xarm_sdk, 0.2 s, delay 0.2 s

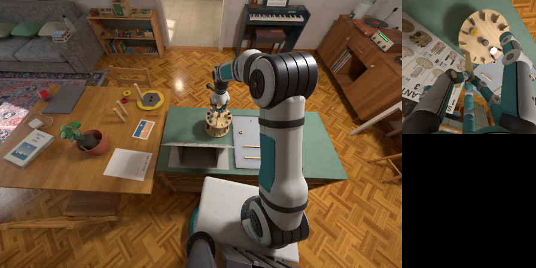R 594 214 314, 1 -5 -100, -7 -100 5, 3, tips 0 -9 146, 89 -29 145, 6 7 147, -6 8 147, -89 -29 145. Base. Camera 9 202 995, 50 10 -86, 20 -98 0
arm.set_servo_cartesian([594.2, 214.3, 313.8, 177.0, -0.9, -4.1])
arm.set_gripper_position(16)
arm.move_thumb(0.0, -9.1, 146.0)
arm.move_index(89.2, -29.1, 145.4)
arm.move_middle(5.7, 7.3, 146.8)
arm.move_ring(-6.2, 7.8, 147.3)
arm.move_little(-88.7, -29.2, 145.4)
base.move(0.0, 0.0, 0.0)

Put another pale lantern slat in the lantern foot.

arm.set_servo_cartesian([594.4, 214.3, 304.0, 177.0, -0.9, -4.1])
arm.set_gripper_position(0)
arm.move_thumb(-2.0, 4.2, 137.9)
arm.move_index(89.1, -29.1, 145.4)
arm.move_middle(0.2, -6.4, 138.5)
arm.move_ring(1.9, -2.8, 139.6)
arm.move_little(-88.6, -29.2, 145.4)
